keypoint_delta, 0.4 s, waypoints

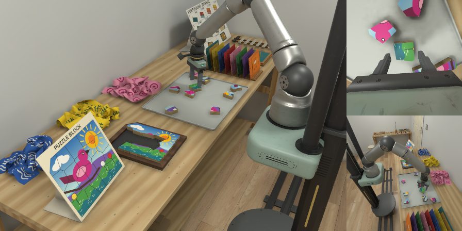R 122 798 1598, 0 100 0, -44 0 90, 66. Base. Camera 1651, 1 53 85, 100 -1 0

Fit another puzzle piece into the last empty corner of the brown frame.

R500526500
